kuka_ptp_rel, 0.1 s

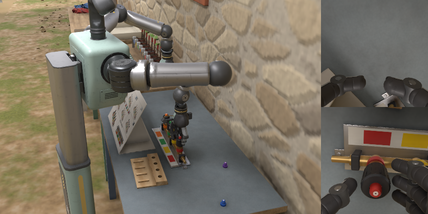R joints 95 33 -118 126 -67 -11 93, 374 -147 114, 0 -1 -100, 5 100 -1, 45, tips 0 -32 145, 23 30 147, 0 31 147, -23 30 146. L joints 112 47 -128 93 -67 13 -97, 559 345 198, 1 0 -100, 63 -77 1, 20, tips 0 20 129, 23 -102 129, 0 -18 130, -23 -102 129. Torso joints 851. Base. Camera -346 -1374 1006, 40 80 -45, 89 -45 0

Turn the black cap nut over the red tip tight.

R: PTP_REL {A1 -0.13, A2 -0.37, A3 -0.73, A4 -0.39, A5 0.71, A6 -0.49, A7 -11.89}
L: PTP_REL {A1 -0.46, A2 -0.05, A3 -0.06, A4 -0.13, A5 0.39, A6 -0.26, A7 0.00}
L: GRIP(20.2)
SET_torso({t1 3.9})
